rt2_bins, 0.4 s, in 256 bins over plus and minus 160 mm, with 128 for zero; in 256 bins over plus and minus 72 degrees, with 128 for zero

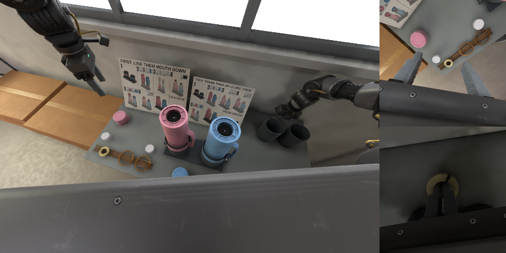R 503 -564 35, 6 4 -100, -25 -97 -5, 5. L 501 300 361, 0 0 -100, -96 -27 0, 70. Base. Camera 117 -4 693, 49 -3 -87, -6 -100 0

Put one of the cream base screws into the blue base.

0 141 170 156 131 101 166 230 128 128 128 128 128 128 92 128 128 128
